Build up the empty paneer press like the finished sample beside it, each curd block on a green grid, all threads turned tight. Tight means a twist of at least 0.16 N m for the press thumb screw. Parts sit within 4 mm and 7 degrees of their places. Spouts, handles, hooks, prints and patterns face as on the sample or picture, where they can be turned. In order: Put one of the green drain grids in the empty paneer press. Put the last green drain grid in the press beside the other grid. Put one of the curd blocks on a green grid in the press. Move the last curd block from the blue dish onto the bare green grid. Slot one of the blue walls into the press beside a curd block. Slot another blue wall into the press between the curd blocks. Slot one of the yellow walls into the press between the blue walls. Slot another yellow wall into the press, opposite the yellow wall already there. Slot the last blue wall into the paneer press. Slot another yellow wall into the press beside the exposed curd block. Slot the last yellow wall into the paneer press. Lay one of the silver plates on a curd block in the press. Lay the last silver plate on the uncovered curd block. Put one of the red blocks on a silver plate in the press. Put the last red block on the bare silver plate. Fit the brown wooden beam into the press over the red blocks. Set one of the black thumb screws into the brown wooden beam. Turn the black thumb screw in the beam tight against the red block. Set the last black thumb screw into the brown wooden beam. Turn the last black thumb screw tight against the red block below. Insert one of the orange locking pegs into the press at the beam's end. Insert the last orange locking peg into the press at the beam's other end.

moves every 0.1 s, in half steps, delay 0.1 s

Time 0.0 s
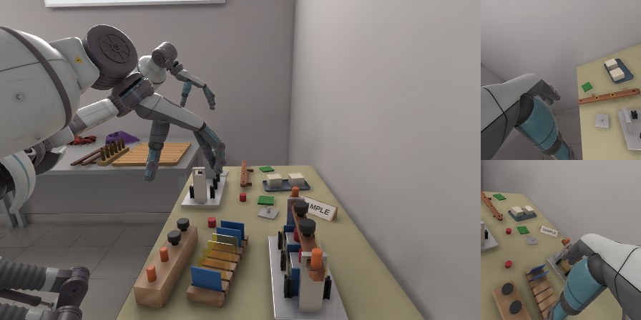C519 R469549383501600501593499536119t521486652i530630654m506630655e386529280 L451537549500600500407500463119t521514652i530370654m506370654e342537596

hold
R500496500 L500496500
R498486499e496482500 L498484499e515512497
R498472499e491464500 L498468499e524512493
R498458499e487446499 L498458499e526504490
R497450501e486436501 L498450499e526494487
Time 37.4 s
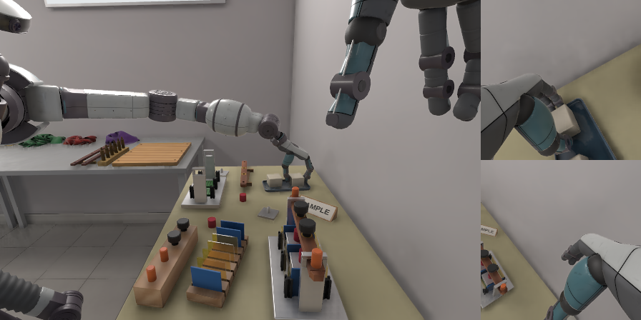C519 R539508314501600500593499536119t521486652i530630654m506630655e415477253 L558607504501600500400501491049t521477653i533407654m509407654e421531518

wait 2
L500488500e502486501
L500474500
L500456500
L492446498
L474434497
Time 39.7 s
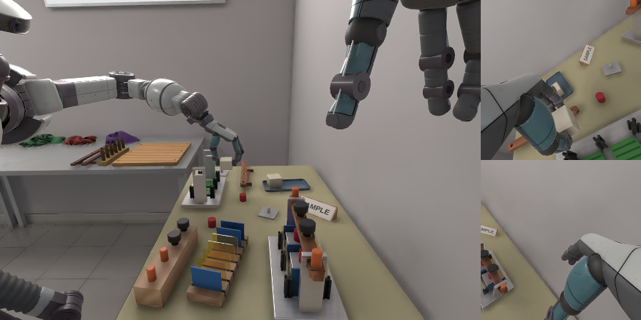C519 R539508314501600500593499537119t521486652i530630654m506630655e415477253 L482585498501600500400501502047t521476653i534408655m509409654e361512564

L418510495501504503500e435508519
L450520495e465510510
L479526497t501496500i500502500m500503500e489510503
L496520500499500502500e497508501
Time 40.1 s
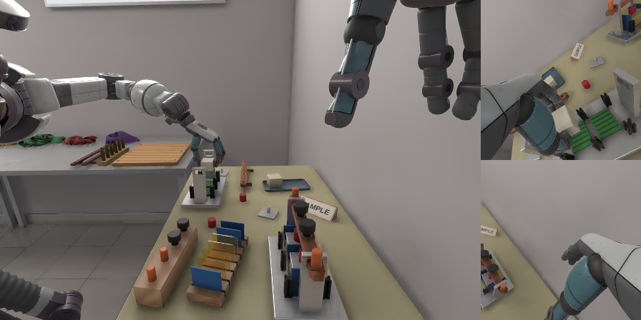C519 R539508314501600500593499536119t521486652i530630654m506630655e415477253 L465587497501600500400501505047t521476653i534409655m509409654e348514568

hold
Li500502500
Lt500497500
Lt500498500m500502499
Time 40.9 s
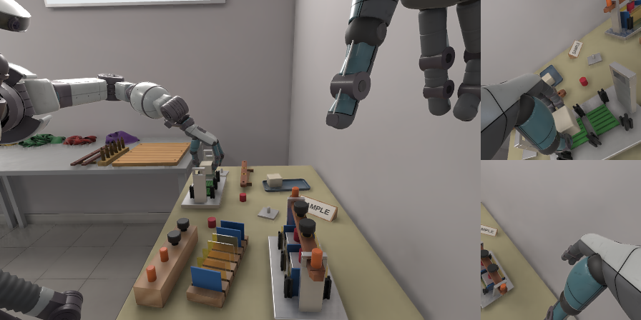C519 R539508314501600500593499536119t521486652i530630654m506630655e415476253 L465588497500600500400500505047t522476654i534409655m509410655e348514568

L500498500
Lt500499499
hold
hold
L500510500
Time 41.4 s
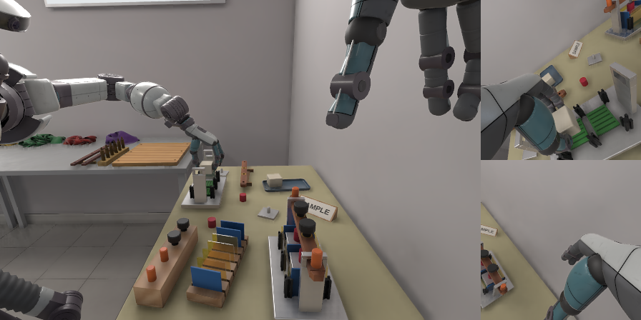C519 R539508314501600500593499536119t521486652i530630654m506630655e415476253 L465588497500600500400500505048t522477653i534409655m509409655e348514568

L500520500t500497500
L500536500t500496500
L500542500
L500544500t500497500e504514500
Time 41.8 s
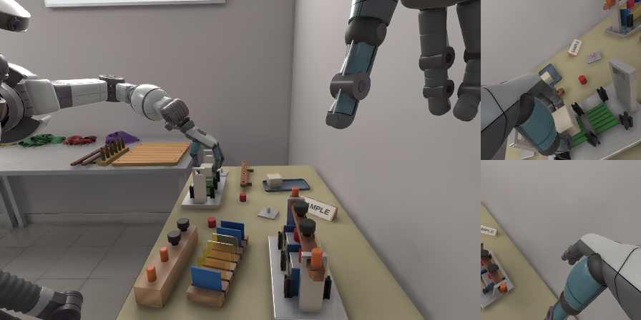C519 R539508314501600500593499536119t521486652i530630654m506630655e415476253 L465593497500600500400500505047t522477653i534409655m509409655e349517567

L500538500e504510500
L500528500t500498500
L500520500
L500512500t500499500i500501500m500501500
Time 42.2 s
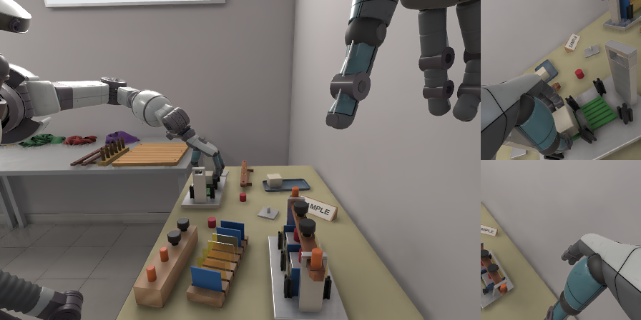C519 R539508314501600500593499536119t521486652i530630654m506630655e415477253 L465601497500600500400500505047t522477654i534409655m509409655e350519567

Lt500500499i500499500m500499500
Lt500501500
Li500499500m500499500
L500504500t500501500i500499500m500499500
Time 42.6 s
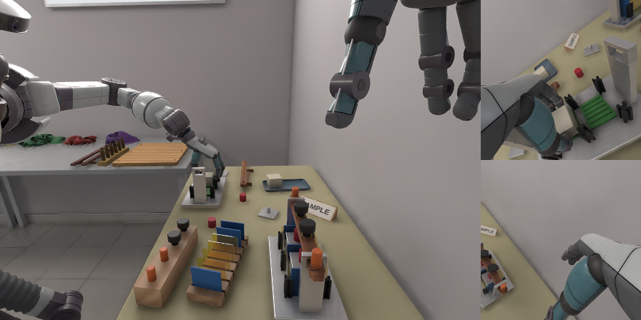C519 R539508314501600500593499536119t521486652i530630654m506630655e415477253 L465601497500600500400500505050t522479653i534408655m510408655e350520567

Lt500503500i500496500m500497500
Lt500507500i500493500m500492500
Lt500507500i500492500m500491500
Lt500504500
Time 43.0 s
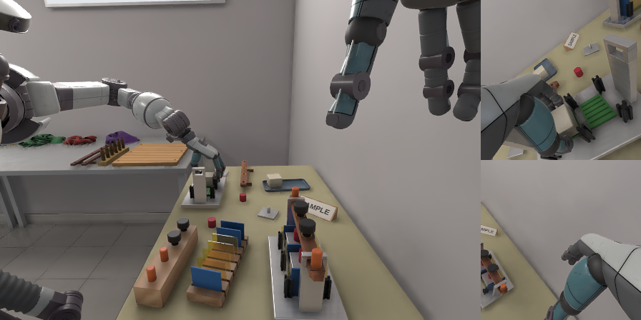C519 R539508314501600500593499536119t521486652i530630654m506630655e415477253 L465602497500600500400500505061t522483653i534402655m510402655e350520567

Lm500498500
Lm499500499
hold
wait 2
L500486500t500503500i500497499m500497500
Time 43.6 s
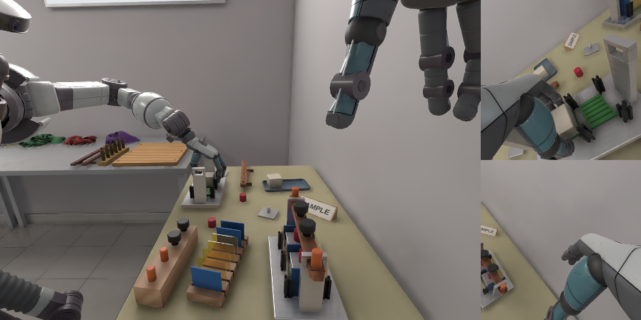C519 R539508314501600500593499536119t521486652i530630654m506630655e415477253 L465602497500600500400500505067t521486653i534399655m509399654e350520567

L500468500
L500442500t500502500i500498500
L504424500e496466500
L524408502500498500500e512456495
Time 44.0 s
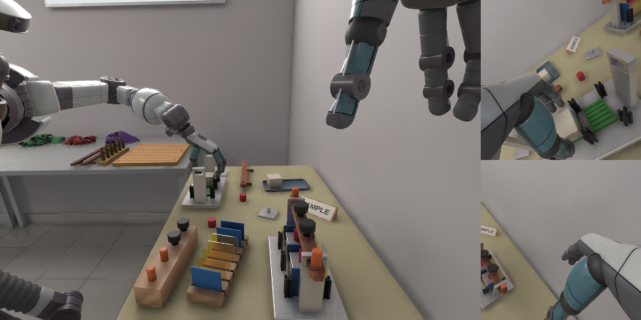C519 R539508314501600500593499536119t521486652i530630654m506630655e415477253 L466592498500600500400501505072t521488653i534396655m509396654e348516567

L546408503500496500500e527454492
L575434505500494500500e555466483
L599462507500494500500
L612496508500494500500
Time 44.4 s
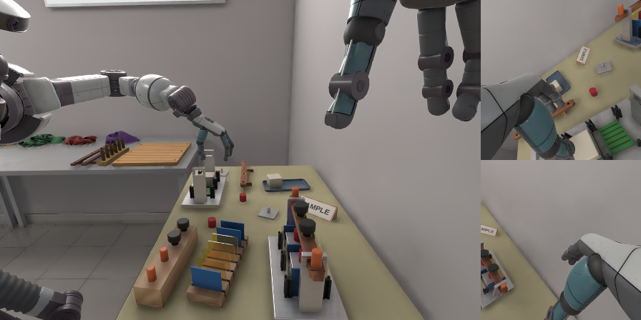C519 R539507314501600500593499536119t521486652i530630654m506630655e415476253 L479577499501600500400501501072t521488653i534396655m509396654e358509565

L612520508500492500500e592508466
L614528509500492500500e592510462
L612530508501492498500e590508458
L614526509501492498500
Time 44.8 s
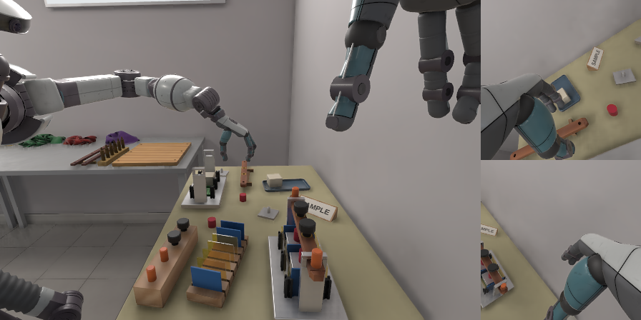C519 R539508314500600500593500536119t521486652i530630654m506630655e416477253 L499581500499600499400499497072t521488653i534396655m509396654e372510559

L611532509501492498500
L611532509501492498500e584524448
L610534508502492497500e581522444
L596536508502492497500e570524448
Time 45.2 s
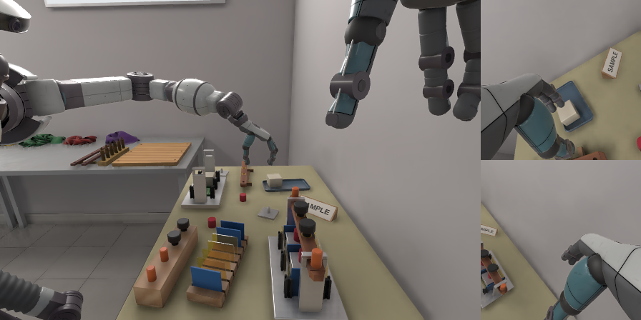C519 R539508314501600500593499536119t521486652i530630654m506630655e415477253 L524587502499600499400499491072t521488653i534396655m509396654e394514547

L578538507502494497500e561524452
L547538506
L521534503501498498500
L505524503
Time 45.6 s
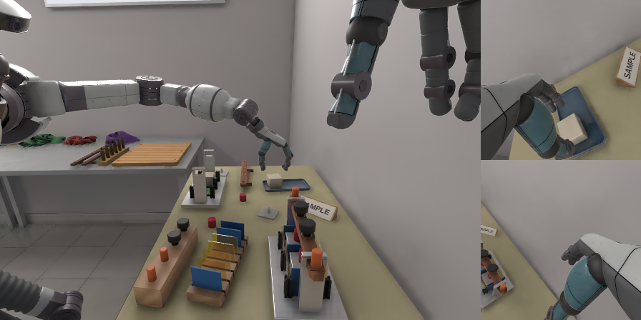C519 R539508314501600500593499536119t521486652i530630654m506630655e415477253 L535594503499600500401499488072t521488653i534396655m509396654e403518540

hold
hold
hold
L500512500
L500526500
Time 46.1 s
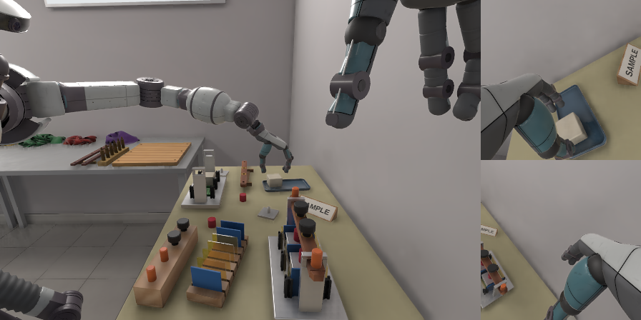C519 R539508314501600500593499536119t521486652i530630654m506630655e415477253 L535596503500600500401500488072t521488653i534396655m509396654e403519539

L499540502
L499542502
L500540500
L501530498501500498500t500498500i500501500m500502500e505510496
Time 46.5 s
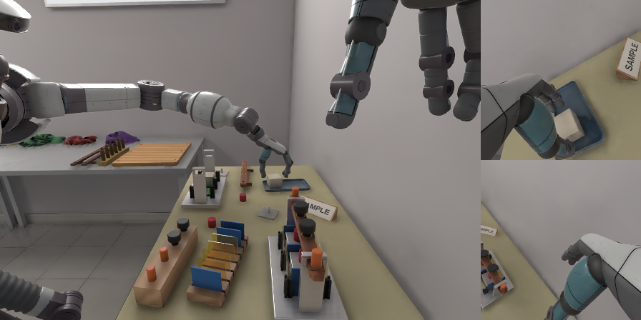C519 R539508314501600500593499536119t521486652i530630654m506630655e415477253 L535602504500600500401500488072t521488653i534396655m509396654e403523539

L500518500t500494500i500505500m500505500
Lt500491500i500508500m500508500
L500504500t500489500i500510500m500510500
Lt500500499i500501500m500501500
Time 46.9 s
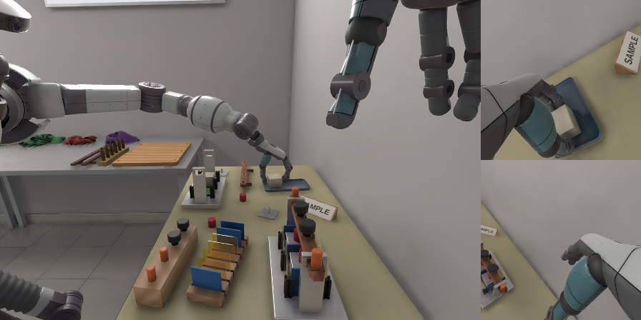C519 R539508314501600500593499536119t521486652i530630654m506630655e415477253 L535606503501600500401501488059t521481653i534402655m509402654e404524539

L500504500t500497500i500502500m500501500
hold
Lt500496500i500503500m500503500
Lt500496500i500503500m500503500
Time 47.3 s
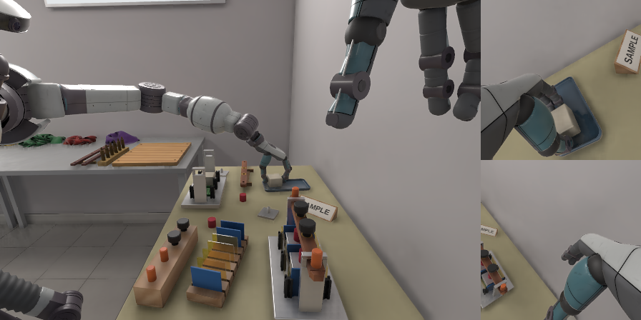C519 R539508314501600500593499536119t521486652i530630654m506630655e415477253 L535607503501600500401501488053t521478653i534405655m509405654e404525539

Lt500495499
Li499503499m500503499
Lm500503499
L500492500
L500480500i500503500
L498462499
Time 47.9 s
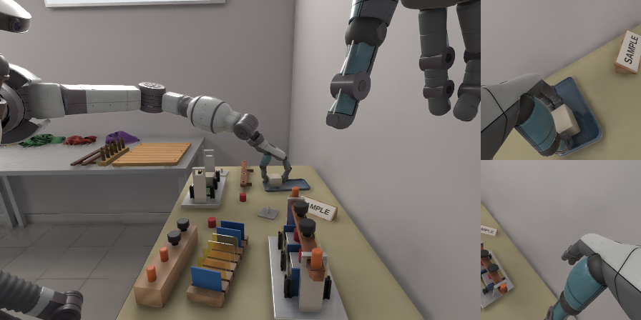C519 R539508314501600500593499536119t521486652i530630654m506630655e415477253 L535606503501600500401501488050t521477653i533407654m509407654e404524539

L494450499
L476446494500502500500e480468519
L446452482500504500500e464464532
L417464472499506502500e445470545
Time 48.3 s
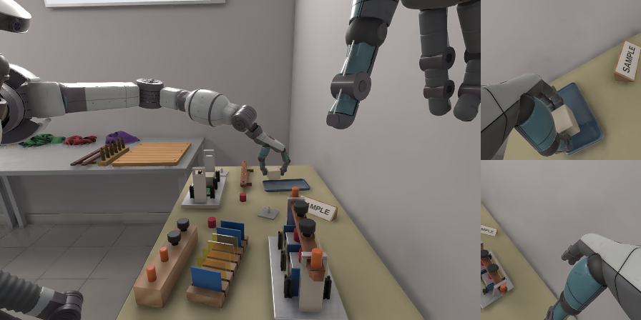C519 R539508314501600500593499536119t521486652i530630654m506630655e415477253 L532597502501600500401501489049t521477653i534407655m509407654e402520541

L401472468499506502500e436480549
L394478464499508502500e435482546
L392480463499508502500e435482544
L392482463499508502500e434484541
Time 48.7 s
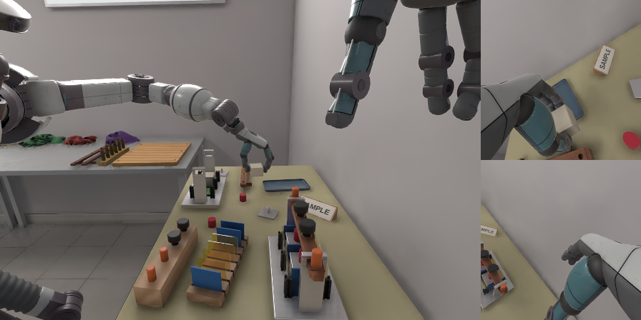C519 R539508314501600500593499537119t521486652i530630654m506630655e415477253 L510591495501600500400501494049t521476653i534408655m509407654e386514552

L392482463499508502500t500496500m500502500e439490535
L393480461499508502500e438490534
L392482463501508503500e440488530
L392482463501508503500t501496500i500503500m500502500e442488527
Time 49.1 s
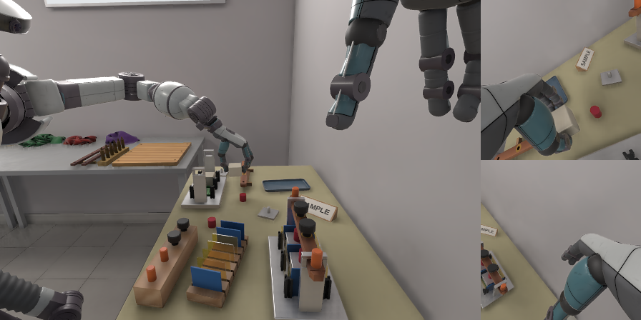C519 R539508314501600500593499537119t521486652i530630654m506630655e415477253 L489588487501600500400501499048t521476653i534408655m509408654e373513559

L394480464499508502500e440490526
L399488464498506503500m500503500e447496521
L412494469499506502500t500495499e454498518
L436508478
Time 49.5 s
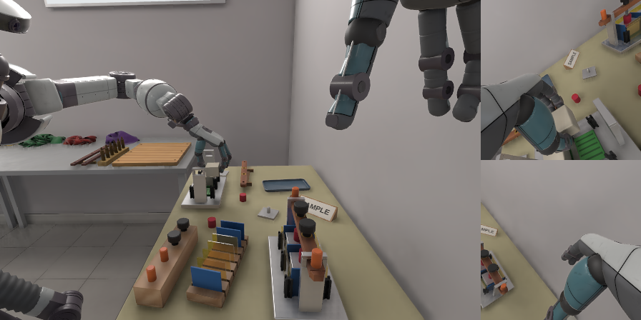C519 R539507314501600500593499536119t521486652i530630654m506630655e415477253 L471585481501600500400501503047t522476653i534408655m509409655e364512563

L463524489t500496499
L489522496t500497500
hold
L501504498499502502500
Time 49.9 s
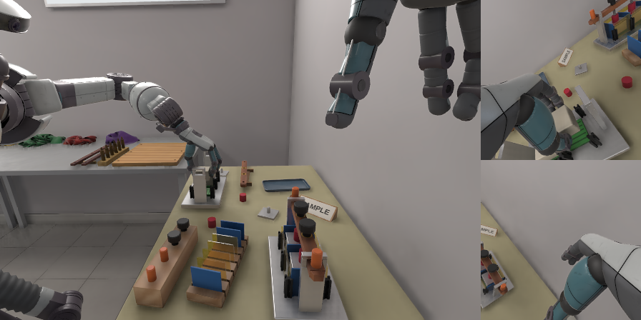C519 R539508314501600500593499536119t521486652i530630654m506630655e415477253 L464588479501600500400501504046t522476653i534409655m509409655e360514564

hold
Lt500498500i500501500m500501500
hold
hold
L500508500t500499500
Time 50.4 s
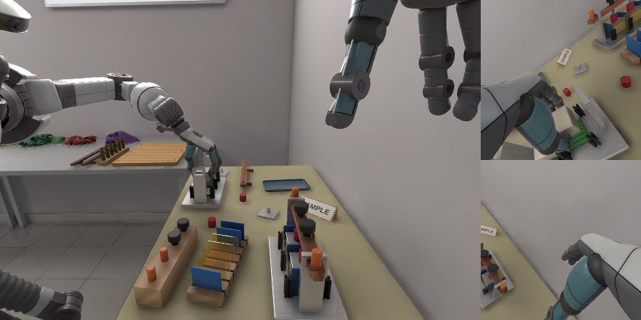C519 R539508314501600500593499536119t521486652i530630654m506630655e415477253 L464588478500600500400500505047t522476654i534409655m509409655e360514564

L500520500
L497536501
L499544502
L500544500e509516496
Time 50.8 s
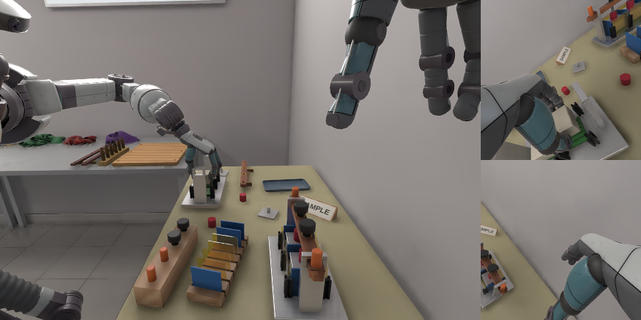C519 R539508314501600500593499536119t521486652i530630654m506630655e415477253 L464593478500600500400500505048t521477654i534409655m509409655e361517564

L500538500
L500526500
L500520500t500499500i500501500m500500499
L500512500i500501500m500500499
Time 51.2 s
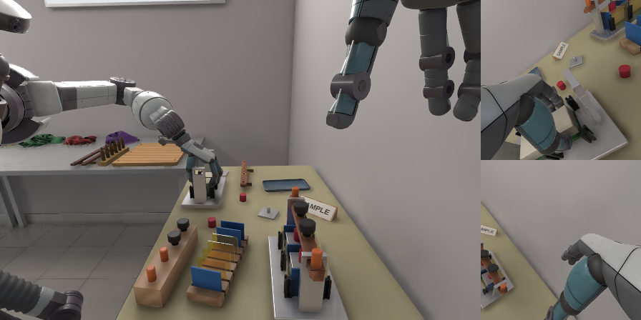C519 R539508314501600500593499536119t521486652i530630654m506630655e415477253 L464600478500600500400500505048t521477654i534409655m509409655e362520564

Lt500501500i500499500m500499500
hold
Lt500501500i500499500m500499501
Lt500502500i500499500m500499500
Lt500504500i500497500m500497500
Lt500506500i500493500m500494500
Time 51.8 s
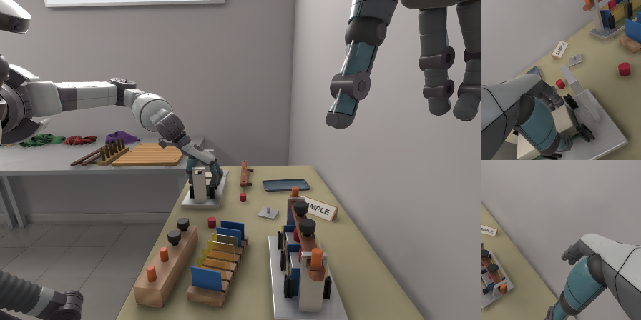C519 R539508314501600500593499536119t521486652i530630654m506630655e415477253 L464602478500600500400500505052t521479654i534407655m509407655e362520564

Lt500507500i500492500m500492500
Lt500504500
hold
hold
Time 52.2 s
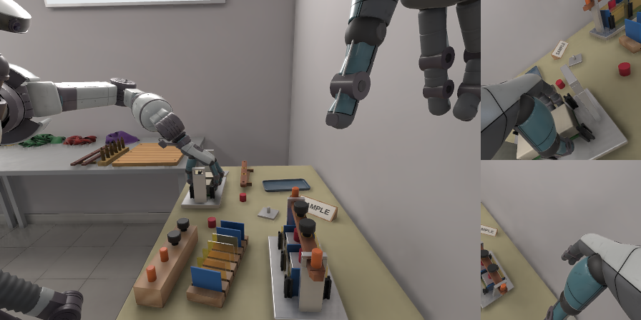C519 R539508314501600500593499536119t521486652i530630654m506630655e415477253 L464602478500600500400500505066t521485654i534399655m509399655e362520564

hold
L500486500t500503500i500498500m500498500
L500470500t500506500i500494500m500494500
L500442500t500509500i500491500m500491500
L498422499t500511499i500490499m500490499e493458501
